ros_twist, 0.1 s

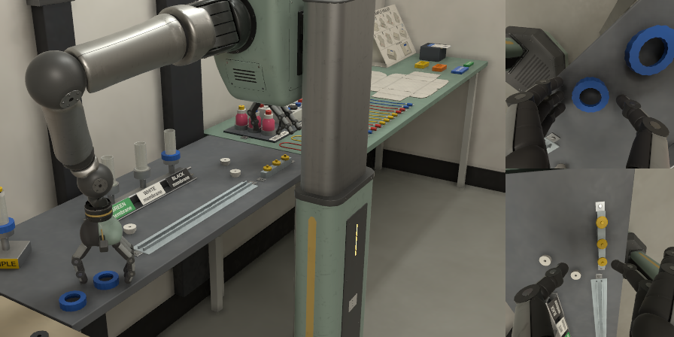R 314 -383 139, -2 0 -100, -100 0 2, 66, tips 0 -43 145, 23 103 129, 0 41 146, -23 102 129. L 257 405 23, -1 0 -100, 71 71 -1, 80, tips 0 51 145, 23 -48 147, 0 -47 146, -23 -46 146. Base. Camera -738 1305 806, 51 -77 -38, -84 -55 -1

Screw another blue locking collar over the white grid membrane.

right_twist: {linear: {x: 0.000, y: 0.000, z: 0.000}, angular: {x: 0.00, y: 0.00, z: 0.00}}
right_gripper: {position: 0.066}
right_thumb: {thumb_x: 0.000, thumb_y: 0.000, thumb_z: 0.000}
right_index: {index_x: 0.000, index_y: 0.000, index_z: 0.000}
right_middle: {middle_x: 0.000, middle_y: 0.000, middle_z: 0.000}
right_ring: {ring_x: 0.000, ring_y: 0.000, ring_z: 0.000}
left_twist: {linear: {x: -0.001, y: -0.003, z: -0.011}, angular: {x: 0.00, y: 0.00, z: 0.00}}
left_gripper: {position: 0.066}
left_thumb: {thumb_x: 0.000, thumb_y: -0.016, thumb_z: 0.000}
left_index: {index_x: 0.000, index_y: 0.034, index_z: 0.000}
left_middle: {middle_x: 0.000, middle_y: 0.039, middle_z: 0.000}
left_ring: {ring_x: 0.000, ring_y: 0.037, ring_z: 0.000}
cmd_vel: {linear: {x: 0.000, y: 0.000}, angular: {z: 0.00}}
